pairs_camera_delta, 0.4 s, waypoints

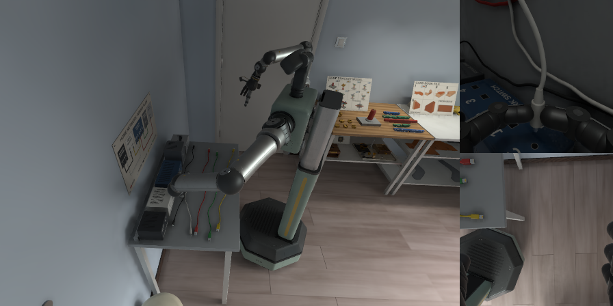R 106 -374 1593, -37 72 59, -1 -63 77, 126, tips 0 -75 145, 23 74 147, 0 74 147, -23 74 147. L -262 185 1308, -4 8 100, -4 100 -8, 4, tips 0 12 128, 23 -78 145, 0 -10 130, -23 -78 145. Base. Camera 1016, 5 -78 -63

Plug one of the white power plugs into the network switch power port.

R: position x=+0 y=+0 z=+0 rotation rx=+0.0 ry=+0.0 rz=+0.0 | L: position x=-15 y=+0 z=+1 rotation rx=-0.5 ry=+0.3 rz=+0.5 grip=-4 thumb thumb_x=+0 thumb_y=-18 thumb_z=-13 index index_x=+0 index_y=-1 index_z=+0 middle middle_x=+0 middle_y=+31 middle_z=-28 ring ring_x=+0 ring_y=+0 ring_z=+0 | base forward=+0 left=+0 turn_left=+0.0
